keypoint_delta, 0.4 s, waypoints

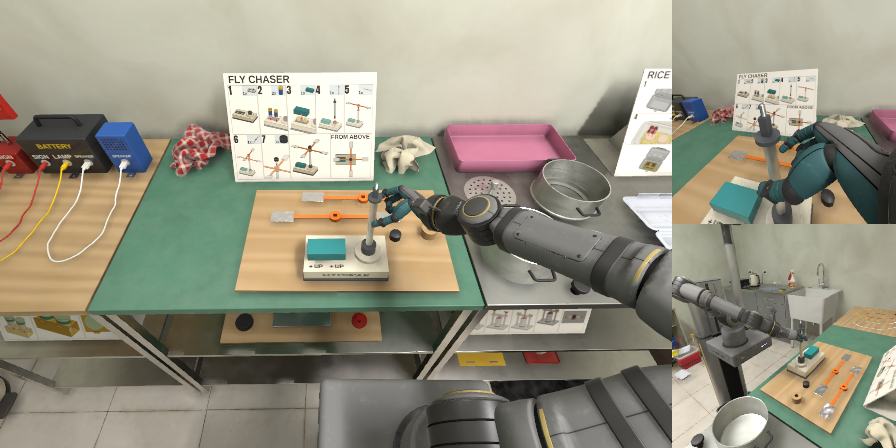R 84 503 444, -76 65 4, 6 1 100, 29, tips 16 12 105, 17 71 106, 5 37 62. Base. Head 1 50. Camera 698, 0 77 64, 100 0 0

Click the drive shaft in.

R496444504502499489497498498t498497500i496498499m500500500 E500500
